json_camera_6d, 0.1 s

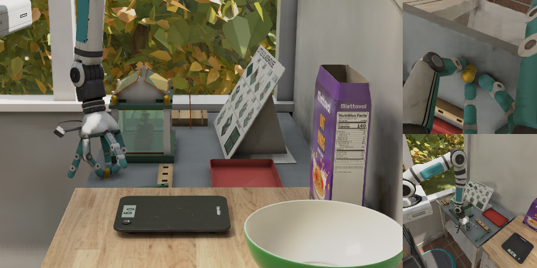R -245 91 1728, 20 98 -1, 62 -12 77, 27, tips 0 -22 147, 102 -33 138, 12 17 146, -12 18 146, -100 -32 139. Base. Camera 594, 1 -96 -28
{"arm": {"position": [-0.245, 0.091, 1.728], "rotation": [-0.758, 0.159, 0.633, 0.622, -0.118, 0.774], "gripper": 0.027, "thumb": [0.000, -0.022, 0.147], "index": [0.102, -0.033, 0.138], "middle": [0.012, 0.017, 0.146], "ring": [-0.012, 0.018, 0.146], "little": [-0.100, -0.032, 0.139]}, "base": [0.000, 0.000, 0.000]}

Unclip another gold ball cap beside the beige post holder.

{"arm": {"position": [-0.247, 0.067, 1.725], "rotation": [-0.753, 0.157, 0.639, 0.628, -0.115, 0.770], "gripper": 0.030, "thumb": [0.000, -0.022, 0.147], "index": [0.109, -0.035, 0.132], "middle": [0.014, 0.019, 0.147], "ring": [-0.013, 0.017, 0.146], "little": [-0.111, -0.036, 0.131]}, "base": [0.000, 0.000, 0.000]}
